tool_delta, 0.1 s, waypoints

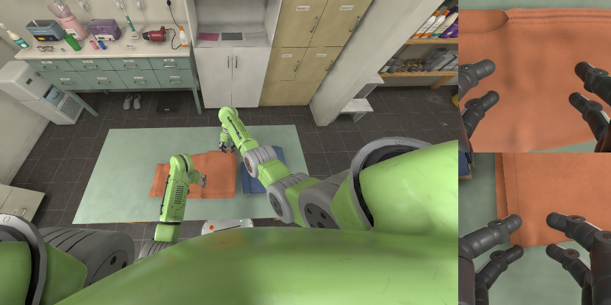R -3 813 437, 0 98 -21, -100 0 -2, 23, tips 18 -20 146, 18 20 147, -18 20 147, -18 -20 146. L -185 803 227, 0 100 0, -100 0 4, 78, tips 18 47 146, 18 -47 146, -18 -47 146, -18 47 147. Base. Head -12 63. Camera 874, 0 89 45, 100 0 0

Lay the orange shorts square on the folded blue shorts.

R500500500501499500500i500500500m500500501r500500501 L500500500500500500501t500500500i500500500m500500500r500500500 B500500500 E497501
